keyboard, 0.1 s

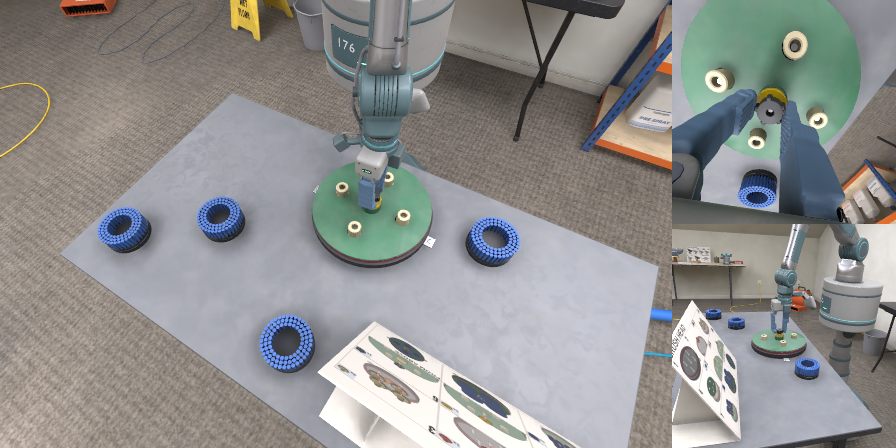R 54 609 450, -1 100 1, 42 -1 91, 35. Base. Camera 694, -4 86 51, 100 5 0

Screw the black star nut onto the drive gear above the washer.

> d2 s2 e12 x35
